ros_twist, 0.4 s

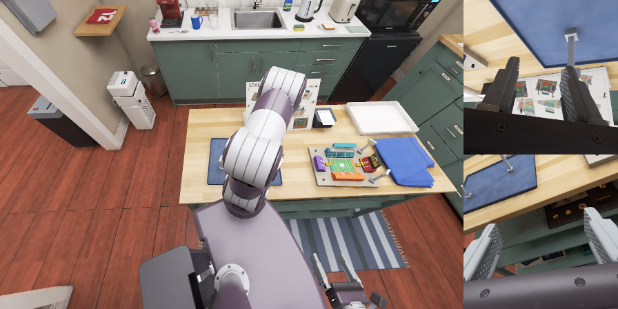R 251 -87 194, 29 87 -39, 90 -38 -19, 94. L 249 336 163, 47 32 -83, -56 83 0, 48. Base. Head 67 60. Camera -50 45 868, 20 47 -86, 92 -38 0

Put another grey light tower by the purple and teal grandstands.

right_twist: {linear: {x: -0.001, y: 0.000, z: 0.001}, angular: {x: 0.00, y: 0.00, z: 0.00}}
right_gripper: {position: 0.094}
left_twist: {linear: {x: -0.059, y: 0.037, z: 0.003}, angular: {x: 0.02, y: -0.03, z: 0.06}}
left_gripper: {position: 0.048}
cmd_vel: {linear: {x: 0.000, y: 0.000}, angular: {z: 0.000}}
head: {pan: 0.00, tilt: 0.00}
